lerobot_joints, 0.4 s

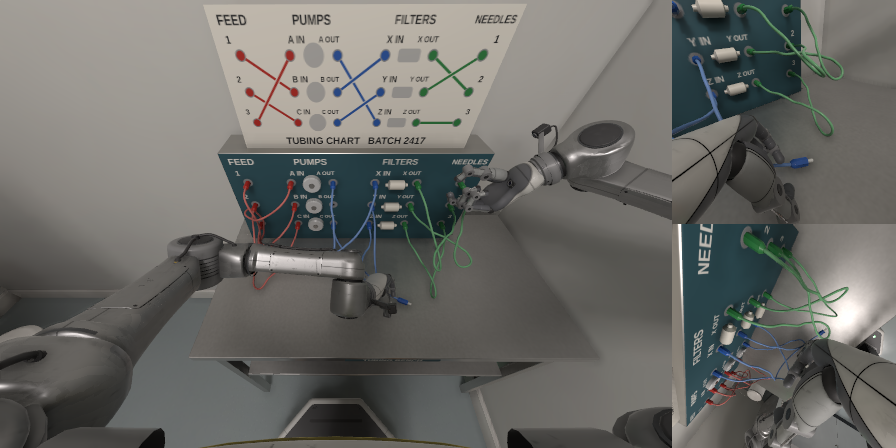R joints 39 86 -44 101 -39 63 -77, 540 -260 380, 9 100 0, 0 0 -100, 17, tips 16 27 122, 18 74 124, 7 47 80, -11 44 71. L joints 56 22 -79 108 -159 59 -82, 428 -168 45, -15 -45 -88, -95 30 0, 17, tips 16 -27 122, 17 -74 123, 7 -47 80, -11 -43 72. Torso joints 784. Base. Head 0 46. Camera 136 -3 684, 69 0 -72, 0 -100 0
{"right_j1.pos": 39.4, "right_j2.pos": 86.4, "right_j3.pos": -44.0, "right_j4.pos": 101.0, "right_j5.pos": -38.7, "right_j6.pos": 63.0, "right_j7.pos": -77.3, "right_grip.pos": 16, "right_thumb_x.pos": 15.9, "right_thumb_y.pos": 27.1, "right_thumb_z.pos": 121.7, "right_index_x.pos": 17.9, "right_index_y.pos": 73.8, "right_index_z.pos": 123.6, "right_middle_x.pos": 7.0, "right_middle_y.pos": 46.7, "right_middle_z.pos": 79.7, "right_ring_x.pos": -10.8, "right_ring_y.pos": 43.8, "right_ring_z.pos": 71.3, "left_j1.pos": 55.9, "left_j2.pos": 21.9, "left_j3.pos": -79.1, "left_j4.pos": 107.5, "left_j5.pos": -158.8, "left_j6.pos": 58.6, "left_j7.pos": -82.4, "left_grip.pos": 16, "left_thumb_x.pos": 15.9, "left_thumb_y.pos": -27.3, "left_thumb_z.pos": 122.1, "left_index_x.pos": 17.4, "left_index_y.pos": -73.8, "left_index_z.pos": 123.5, "left_middle_x.pos": 6.8, "left_middle_y.pos": -47.0, "left_middle_z.pos": 80.3, "left_ring_x.pos": -10.7, "left_ring_y.pos": -42.9, "left_ring_z.pos": 71.7, "t1.pos": 784.2, "forward.pos": 0.0, "left.pos": 0.0, "turn_left.pos": 0.0, "pan.pos": 0.0, "tilt.pos": 45.9}

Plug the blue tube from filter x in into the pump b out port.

{"right_j1.pos": 39.4, "right_j2.pos": 86.3, "right_j3.pos": -44.0, "right_j4.pos": 101.0, "right_j5.pos": -38.7, "right_j6.pos": 63.0, "right_j7.pos": -77.3, "right_grip.pos": 17, "right_thumb_x.pos": 15.5, "right_thumb_y.pos": 26.7, "right_thumb_z.pos": 121.6, "right_index_x.pos": 17.8, "right_index_y.pos": 74.0, "right_index_z.pos": 123.2, "right_middle_x.pos": 6.2, "right_middle_y.pos": 46.9, "right_middle_z.pos": 79.3, "right_ring_x.pos": -10.8, "right_ring_y.pos": 43.9, "right_ring_z.pos": 71.0, "left_j1.pos": 56.1, "left_j2.pos": 21.1, "left_j3.pos": -79.1, "left_j4.pos": 106.2, "left_j5.pos": -158.6, "left_j6.pos": 58.1, "left_j7.pos": -82.6, "left_grip.pos": 16, "left_thumb_x.pos": 16.2, "left_thumb_y.pos": -27.3, "left_thumb_z.pos": 122.2, "left_index_x.pos": 17.9, "left_index_y.pos": -73.8, "left_index_z.pos": 123.4, "left_middle_x.pos": 6.8, "left_middle_y.pos": -47.0, "left_middle_z.pos": 80.5, "left_ring_x.pos": -10.7, "left_ring_y.pos": -42.9, "left_ring_z.pos": 71.8, "t1.pos": 784.2, "forward.pos": 0.0, "left.pos": 0.0, "turn_left.pos": 0.0, "pan.pos": 0.0, "tilt.pos": 45.9}
